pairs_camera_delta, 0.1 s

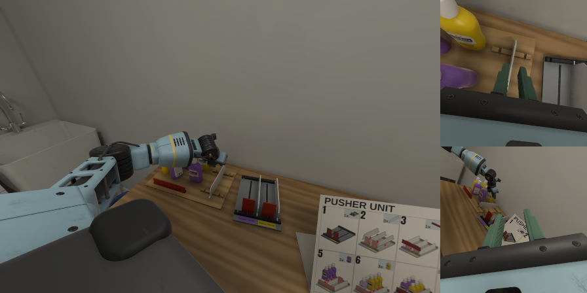R 345 200 162, -41 -48 77, 66 -75 -12, 36. L -8 84 808, 21 40 89, 94 19 -30, 17. Base. Head 41 31. Camera 1432, 0 -85 -52

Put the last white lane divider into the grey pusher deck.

R: position x=+0 y=+0 z=+0 rotation rx=+0.1 ry=+0.0 rz=+0.1 | L: position x=+1 y=+30 z=+18 rotation rx=+0.0 ry=+0.2 rz=+0.2 | base forward=+0 left=+0 turn_left=+0.0
